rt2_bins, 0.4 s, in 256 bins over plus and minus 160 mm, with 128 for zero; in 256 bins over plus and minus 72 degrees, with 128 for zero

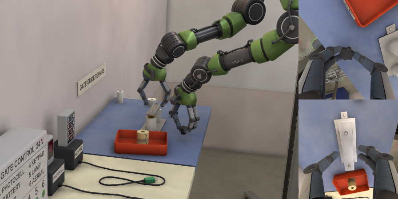R 463 5 102, -4 -4 -100, -100 1 4, 48, tips 0 -33 145, 12 32 146, -12 32 146. L 336 116 51, 0 0 -100, 84 -54 0, 24, tips 0 19 143, 12 -22 146, -12 -21 146. Base. Camera 161 1812 633, 17 -95 -27, -98 -19 4

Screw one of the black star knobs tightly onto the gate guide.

0 105 68 130 130 125 128 145 128 128 128 128 128 128 128 128 128 165 111 171 128 128 128 236 128 128 129 128 129 127 128 128 128 128 128 128
